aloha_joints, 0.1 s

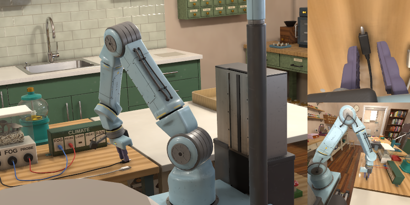R joints 57 30 -20 125 -14 34 95, 139 -392 26, -22 -2 -98, -13 99 1, 23. Torso joints 457. Camera 774 1333 653, -40 -89 -23, -90 42 -6
[0.993, 0.526, -0.345, 2.179, -0.250, 0.590, 1.650, 0.32, 0.457]

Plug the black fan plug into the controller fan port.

[1.003, 0.547, -0.343, 2.194, -0.234, 0.547, 1.654, 0.32, 0.458]
